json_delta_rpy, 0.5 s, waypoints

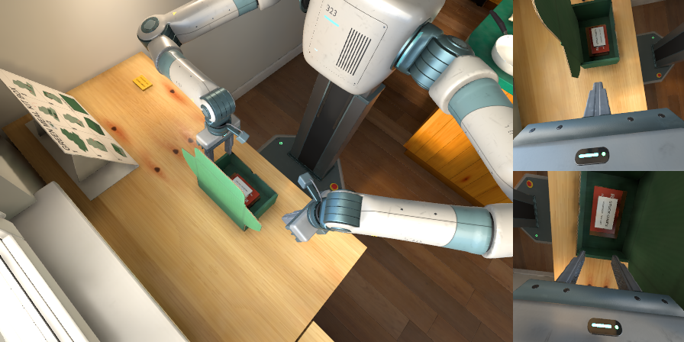R 499 -102 118, 0 0 -100, 100 -3 0, 64. L 532 202 201, -1 -34 -94, -100 3 0, 0. Base. Camera 832 271 983, -39 -26 -88, -68 73 9

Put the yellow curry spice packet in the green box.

{"right": {"position": {"x": -27.7, "y": -188.0, "z": -6.7}, "rotation": {"roll": -0.3, "pitch": 0.3, "yaw": 0.0}}, "left": {"position": {"x": -0.1, "y": -0.1, "z": 0.0}, "rotation": {"roll": 0.1, "pitch": 0.0, "yaw": 0.0}}, "base": {"forward": -0.1, "left": 0.1, "turn_left": 0.0}}
